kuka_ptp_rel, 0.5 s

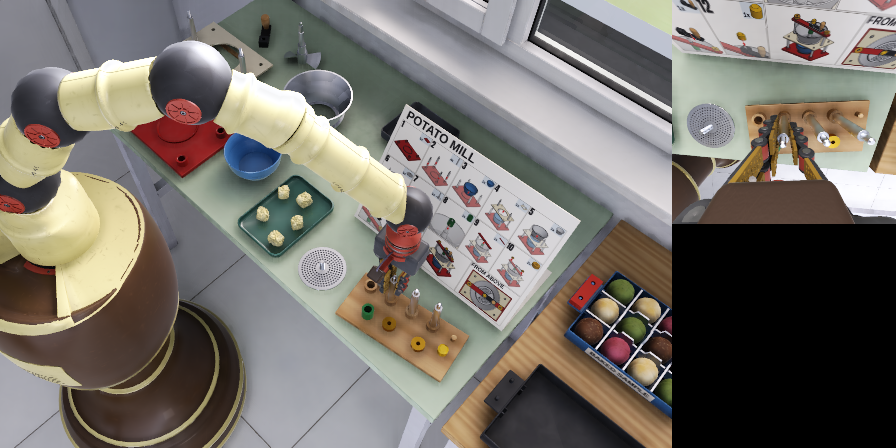R joints 76 35 26 74 0 45 -60, 191 -645 87, 0 1 -100, -28 -96 -1, 15. Torso joints 180. Base. Camera -400 -725 1254, 50 17 -85, 33 -94 0

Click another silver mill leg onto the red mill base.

PTP_REL {A1 -0.01, A2 -0.46, A3 -0.11, A4 0.22, A5 0.00, A6 0.33, A7 0.02}
GRIP(8.5)
